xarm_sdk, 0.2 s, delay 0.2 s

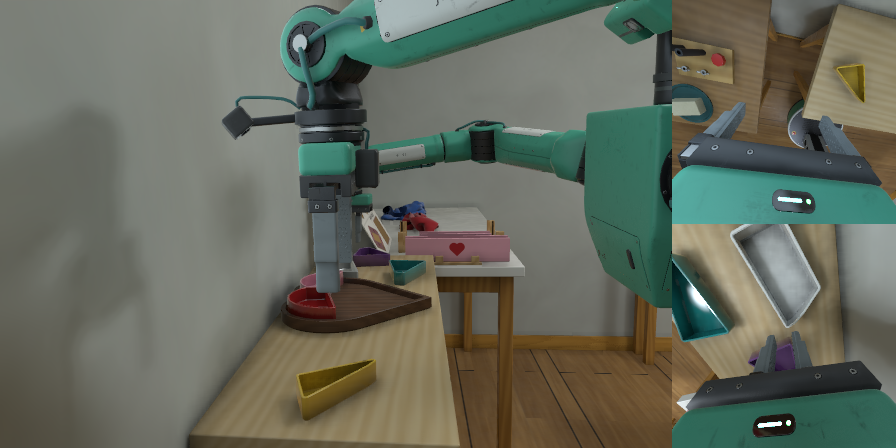R 639 -557 93, 0 0 -100, 99 -14 0, 24. L 558 434 248, 0 0 -100, 0 -100 0, 110. Base. Camera 486 992 376, 12 -98 -15, -99 -12 -3
right.set_servo_cartesian([639.1, -557.4, 92.6, 179.8, -0.3, 82.2])
right.set_gripper_position(182)
left.set_servo_cartesian([557.9, 433.7, 247.6, 180.0, 0.1, 0.0])
left.set_gripper_position(850)
base.move(0.0, 0.0, 0.0)

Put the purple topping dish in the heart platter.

right.set_servo_cartesian([633.0, -645.6, 78.2, 179.7, 0.0, 83.7])
left.set_servo_cartesian([557.9, 433.6, 247.5, 179.9, 0.1, 0.0])
base.move(0.0, 0.2, 0.0)
